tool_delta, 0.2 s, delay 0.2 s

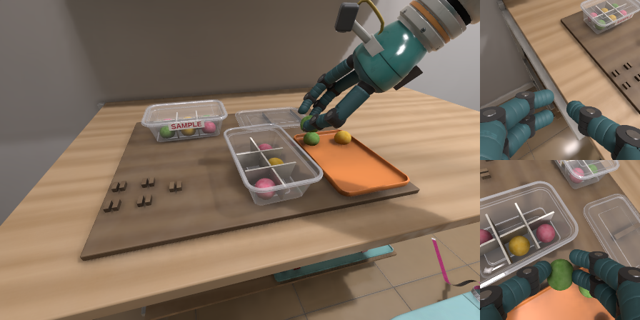R 118 136 307, -53 80 29, 22 -20 95, 19, tips 0 -18 146, 12 18 147, -12 19 147. L -373 61 154, 22 75 62, 94 1 -35, 12, tips 0 15 146, 12 -14 147, -12 -14 147. Base. Head -14 36. Camera 233, 0 59 81, 100 0 0

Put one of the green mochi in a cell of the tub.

R574475549513505481498t500501500i500499500m500498500 L500500500500500500499t500499500i500501500m500501500 B500500500 E500499
